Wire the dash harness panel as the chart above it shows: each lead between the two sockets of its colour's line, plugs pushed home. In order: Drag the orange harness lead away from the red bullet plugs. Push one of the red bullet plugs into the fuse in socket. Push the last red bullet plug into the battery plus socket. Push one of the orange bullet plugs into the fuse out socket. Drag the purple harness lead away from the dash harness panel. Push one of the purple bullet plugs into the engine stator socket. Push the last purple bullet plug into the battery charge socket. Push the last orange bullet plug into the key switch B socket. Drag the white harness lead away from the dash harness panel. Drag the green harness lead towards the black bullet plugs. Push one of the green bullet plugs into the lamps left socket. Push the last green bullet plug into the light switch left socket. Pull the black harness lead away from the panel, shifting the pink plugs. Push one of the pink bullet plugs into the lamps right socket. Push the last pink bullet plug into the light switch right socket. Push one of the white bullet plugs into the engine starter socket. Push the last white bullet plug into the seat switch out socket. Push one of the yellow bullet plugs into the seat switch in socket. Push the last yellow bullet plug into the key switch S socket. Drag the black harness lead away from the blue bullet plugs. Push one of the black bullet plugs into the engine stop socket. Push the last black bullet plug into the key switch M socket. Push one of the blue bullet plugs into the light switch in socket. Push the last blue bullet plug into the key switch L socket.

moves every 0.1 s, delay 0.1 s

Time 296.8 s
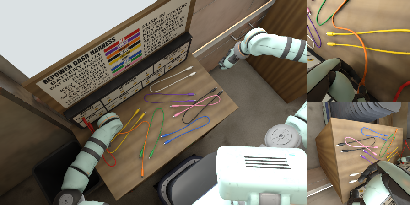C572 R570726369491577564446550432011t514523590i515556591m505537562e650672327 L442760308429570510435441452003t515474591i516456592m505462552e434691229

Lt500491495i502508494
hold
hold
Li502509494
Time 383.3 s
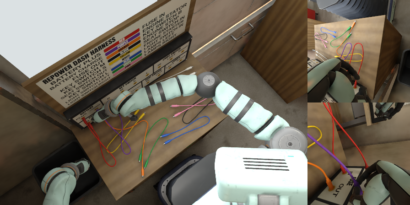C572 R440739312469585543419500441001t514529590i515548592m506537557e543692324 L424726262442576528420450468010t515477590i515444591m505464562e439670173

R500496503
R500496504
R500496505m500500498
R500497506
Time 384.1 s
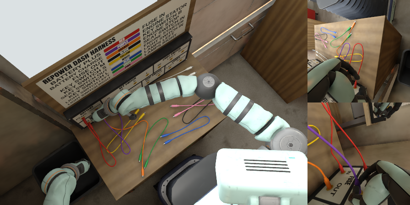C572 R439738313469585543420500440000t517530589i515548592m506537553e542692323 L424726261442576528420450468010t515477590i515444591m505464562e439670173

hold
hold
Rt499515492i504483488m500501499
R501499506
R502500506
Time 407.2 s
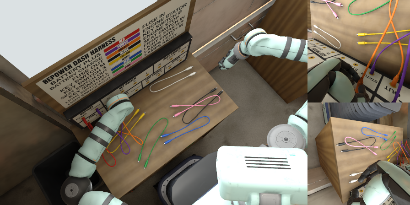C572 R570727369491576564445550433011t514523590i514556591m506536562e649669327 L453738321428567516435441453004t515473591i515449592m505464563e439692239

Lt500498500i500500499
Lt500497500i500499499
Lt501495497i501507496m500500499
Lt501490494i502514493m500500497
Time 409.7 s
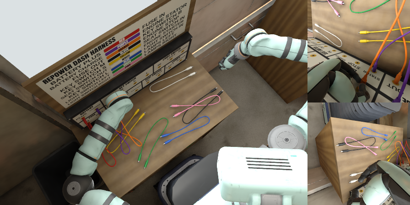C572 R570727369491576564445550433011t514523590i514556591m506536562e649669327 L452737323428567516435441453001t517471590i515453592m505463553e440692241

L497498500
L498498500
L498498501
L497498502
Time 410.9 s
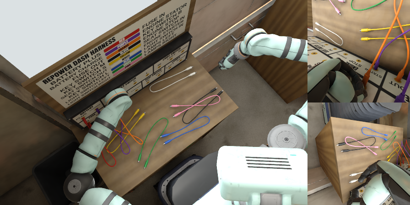C572 R570727369491576564445550433011t514523590i514556591m506536562e649669327 L452737325428567516435441453000t516466588i517458588m505462553e440691242

Lt499498503i500500503m500502510
Lt499497502
Lm500501508
Lt500496498i500504498m500499502
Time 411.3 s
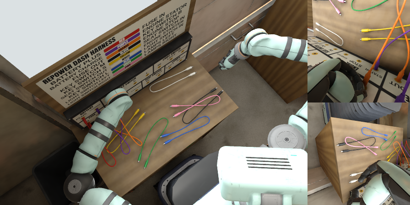C572 R570727369491576564445550433011t514523590i514556591m506536562e649669327 L452736325428567516435441453000t515466590i517458591m505464561e440691242

Lt500497498i500503499m500499498
Lm500500498
Lm500500498
hold
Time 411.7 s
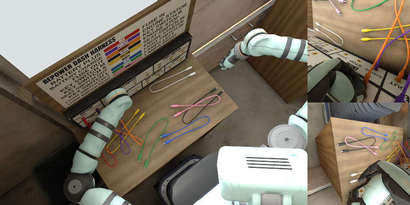C572 R570727369491576564445550433011t514523590i514556591m506536562e649669327 L452736325428567516435441453000t514467590i516458590m505463560e440691242

Lt501495498i501504499m500500499
Lm500500499
Li501504498
Lm500500499
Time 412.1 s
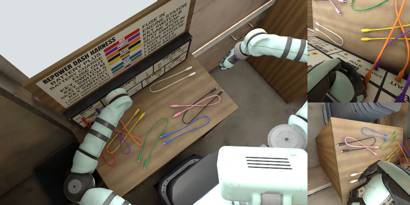C572 R570727369491576564445550433011t514523590i514556591m506536562e649669327 L452736325428567516435441453000t515467590i517458590m505463559e440691242

hold
Lt501494498i500505498
L499499498t501494497m500500499
Lt501493497i499505497
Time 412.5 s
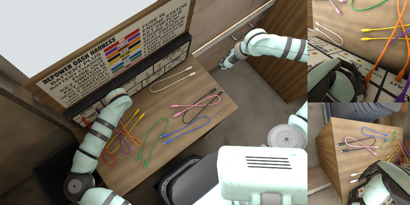C572 R570727369491576564445550433011t514523590i514556591m506536562e649669327 L452736325428567516435441453000t515466590i518459590m505463558e440691242

Li498505497
Lt501492496m500500499
L500499499i499506497
L500499499t502491495i501508495m500500499
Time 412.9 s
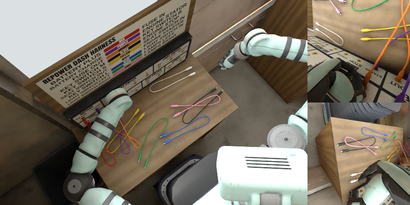C572 R570727369491576564445550433011t514523590i514556591m506536562e649669327 L452736325428567516435441452000t513466590i517458591m505463557e440691242

Lt503490495i502509494
Lt503490494m500500499
hold
Lt503493495i502506495
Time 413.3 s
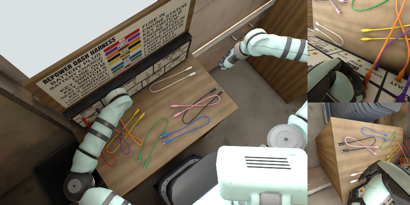C572 R570727369491576564445550433011t514523590i514556591m506536562e649669327 L452736325428567516435441453000t513466590i516458591m505463556e440691242

Lt501501499i500497499m500500502
Lt501510501i499487501m500502504
Lt501513501i499484501m500500506
Lt500511501
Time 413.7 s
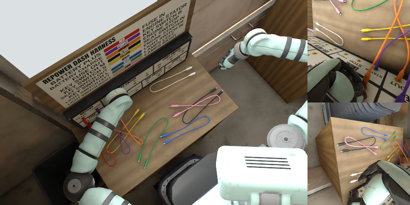C572 R570727369491576564445550433011t514523590i514556591m506536562e649669327 L452736325428567516435441453000t514470590i516452591m505464559e440691242

Li499494500
Lt500501500i499499500
hold
hold
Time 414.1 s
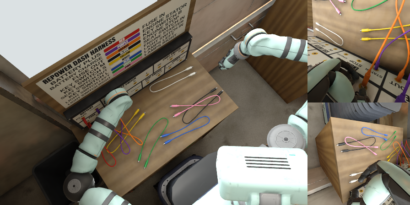C572 R570727369491576564445550433011t514523590i514556591m506536562e649669327 L452736325428567516435441453013t514478590i514443591m505463562e440691242

Li500501500
hold
Lt500499500i500501500
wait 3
L499501495
L499504492
L499504491
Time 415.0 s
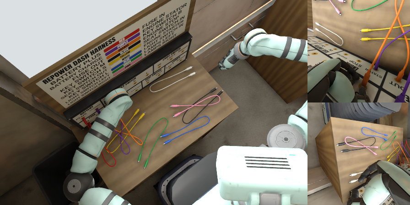C572 R570727369491576564445550433011t514523590i514556591m506536562e649669327 L452737325428567516435441453011t514477590i514444591m505463562e440691241

L501503491
L501502492
L501502493
L501501495
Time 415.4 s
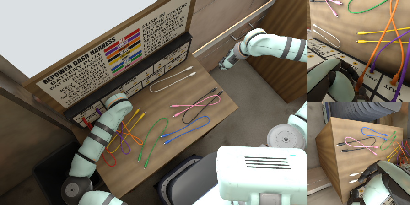C572 R570727369491576564445550433011t514523590i514556591m506536562e649669327 L452739322428567516435441453011t514477590i514444591m505463562e439692239

hold
hold
L501498499
L501497499
L501496499
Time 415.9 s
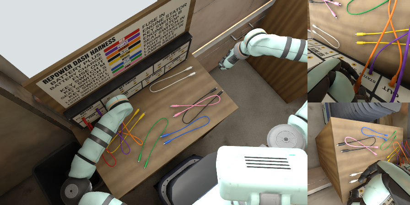C572 R570727369491576564445550433011t514523590i514556591m506536562e649669327 L452739321428567516435441453011t514477590i514444591m505463562e438692238

L501497499
L501498499
hold
hold
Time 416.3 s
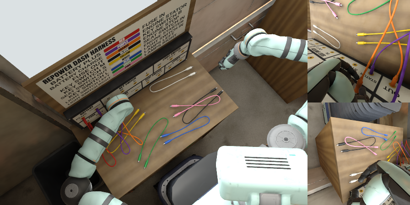C572 R570727369491576564445550433011t514523590i514556591m506536562e649669327 L453739321428567516435441453011t514477590i514444591m505463562e439692239

Lt500498500i500503500
Lt500496500i500505500
hold
Li500505500
Lt500498500i500505500
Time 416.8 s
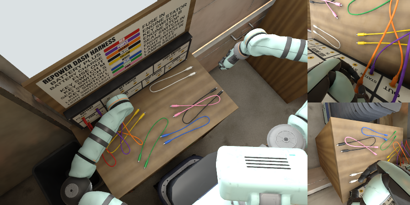C572 R570727369491576564445550433011t514523590i514556591m506536562e649669327 L453739321428567516435441453005t514474591i515448592m505463562e439692239

Li500505500
Lt500498500i500500499
Lt500499500i500499500
Lt501495497i501507496m500500499
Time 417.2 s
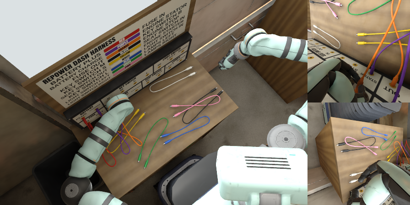C572 R570727369491576564445550433011t514523590i514556591m506536562e649669327 L453739321428567516435441453003t514472591i515451592m505463562e439692239

Lt502489494i503513493m500500497
Lt502485491i504517489
Lm500500497
Lt502484491i504516490m500500497
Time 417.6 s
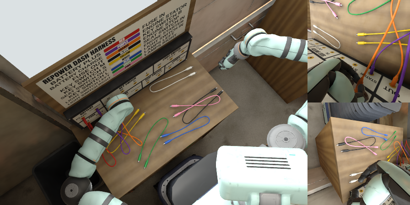C572 R570727369491576564445550433011t514523590i514556591m506536562e649669327 L453739321428567516435441453001t515471590i515452591m506463560e439692239

hold
Lm500500497
hold
hold
L500497500i504516489m500500498
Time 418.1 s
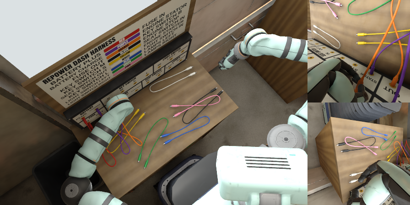C572 R570727369491576564445550433011t514523590i514556591m506536562e649669327 L453739321428567516435441453000t515471590i515452592m506463556e439692239

L499495502
L498495503
L497496503m500499498
L496496503
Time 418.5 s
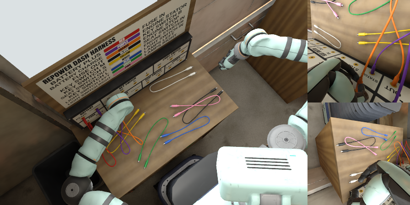C572 R570727368491576564445550433011t514523590i514556591m506536562e649669327 L453738321428567516435441453000t515471590i515452592m506463554e439692239

L495496503
L494497504
L494497504
hold
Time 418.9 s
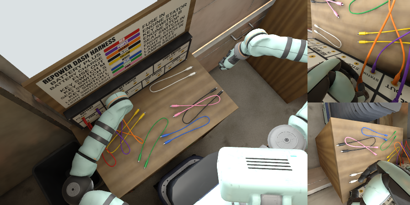C572 R570727368491576564445550433011t514523590i514556591m506536562e649669327 L452738322428567516434441453000t517470589i515452592m506462552e439692240

hold
L495498502
L495498501
L495498501
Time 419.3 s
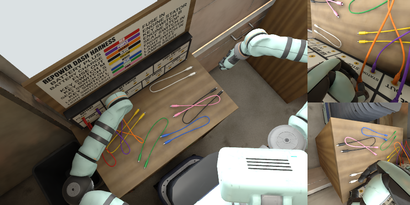C572 R570727368491576564445550433011t514523590i514556591m506536562e649669327 L452738322428567516434441453000t517470589i515452592m506462552e439692240

L494498502
hold
L494498503
hold
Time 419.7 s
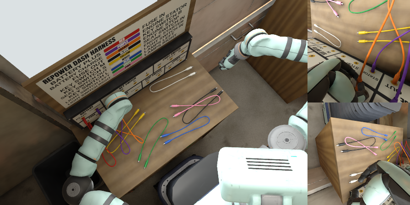C572 R570727368491576564445550433011t514523590i514556591m506536562e649669327 L452738323428567516434441453000t517469588i515452592m506462552e439692240

hold
hold
hold
hold
hold
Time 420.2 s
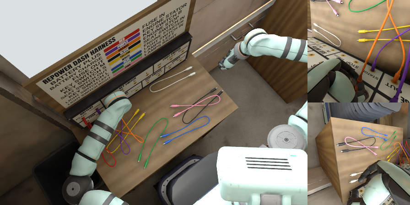C572 R570727369491576564445550433011t514523590i514556591m506536562e649669327 L451738323428567516434441453000t517469588i515452592m506462552e439692240

L498497499t500493497i502509495
L499497498t501500500i500501500
Lt500501500i500499500
L499497498t500502500i499499500
L502495497t500502500i500498499
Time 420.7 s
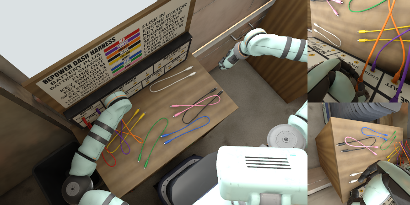C572 R570727369491576564445550433011t514523590i514556591m506536562e649669327 L451738323428567516435441453002t517471589i515450593m506462552e439692240

L507492495t500503501i500498499
L517487492501500499500t499505502i500494499m500501504
L526486492502500497500t498504501m500500505
L533498504506500493500i499497500m500500505
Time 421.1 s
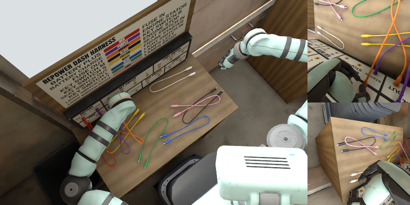C572 R569727369491576564445550433011t514523590i514556591m506536562e649669327 L457734321428568517434442452008t517474590i515446592m506463554e439690240

L536511519509499488500t498502500m500500505
L535521527511499485500m500500504
L533525531513500484500m500501504
L532525531514500484500
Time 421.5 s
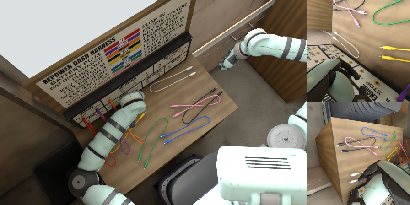C572 R570727369491576564445550433011t514523590i514556591m506536562e649669327 L472741330441577526426462445011t514477590i514444592m506463560e442696244

L532525530514500484500
L530526529513500485500
L527527526512500486500
L519528517509500491500
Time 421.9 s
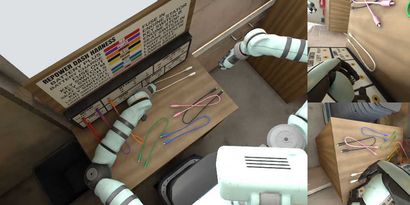C572 R570727369491576564445550433011t514523590i514556591m506536562e649669327 L487752345460582540421491439011t514477590i514444592m506464562e450711249

L510526508506500495500
L504520503
L501514500
L499511498
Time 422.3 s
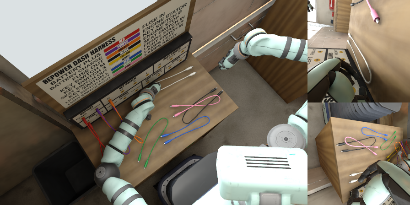C572 R570727369491576564445550433011t514523590i514556591m506536562e649669327 L491763349465582545421500439011t514477590i514444592m506464562e455722250

L500510498
L500508499
L500505499
hold
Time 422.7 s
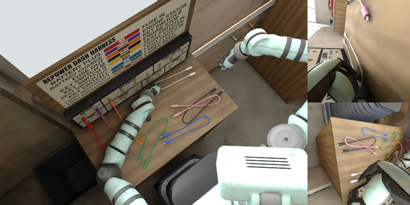C572 R570727369491576564445550433011t514523590i514556591m506536562e649669327 L491767349465582546421500439011t514477590i514444592m506464562e457724250

L500499498
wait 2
Lt500495500i500505500
hold
Li501505500
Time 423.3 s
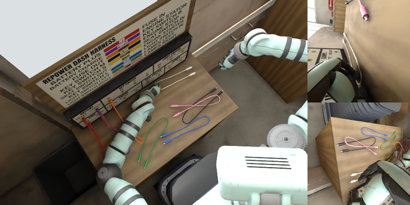C572 R570727369491576564445550433011t514523590i514556591m506536562e649669327 L491768349465582546421500439010t514476590i514445592m506464562e457725250

Li501505500
Li500505500
Lt500499500i500505500
Lt500498500i500505500
